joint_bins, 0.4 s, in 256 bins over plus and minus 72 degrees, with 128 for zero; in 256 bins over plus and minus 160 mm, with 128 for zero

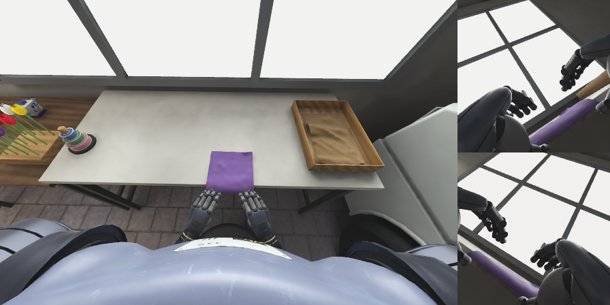R joints -42 11 -22 102 -8 43 0, 279 -46 23, 80 42 -42, 38 19 91, 60, tips 15 9 124, 21 84 126, 4 84 125, -13 85 122, -27 87 109. L joints -47 2 -12 102 -22 47 11, 275 64 24, 83 -37 -42, -38 18 -91, 60, tips 15 -9 125, 21 -84 125, 4 -84 125, -12 -85 122, -28 -87 109. Torso joints 722. Base. Head 3 58. Camera 118 4 639, 53 3 -85, 6 -100 0

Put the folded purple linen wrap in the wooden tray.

133 129 124 114 134 145 123 159 128 128 128 128 128 128 128 128 128 128 128 128 128 128 128 132 131 124 116 138 142 119 159 128 128 128 128 128 128 128 128 128 128 128 128 128 128 128 128 128 128 128 128 128
